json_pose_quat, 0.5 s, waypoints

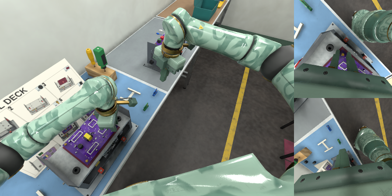R 484 -179 245, 2 10 -99, -89 -45 -6, 0. L 369 52 147, -3 1 -100, -96 26 3, 22. Base. Camera 113 -18 645, 58 -14 -80, -24 -97 0
{"right": {"position": [0.484, -0.179, 0.245], "rotation": [0.049, -0.853, 0.520, 0.019], "gripper": 0.000}, "left": {"position": [0.369, 0.052, 0.147], "rotation": [0.012, 0.607, -0.794, -0.012], "gripper": 0.022}, "base": [0.000, 0.000, 0.000]}

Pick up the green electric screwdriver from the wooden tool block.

{"left": {"position": [0.364, 0.065, 0.177], "rotation": [0.012, 0.618, -0.786, -0.012]}}
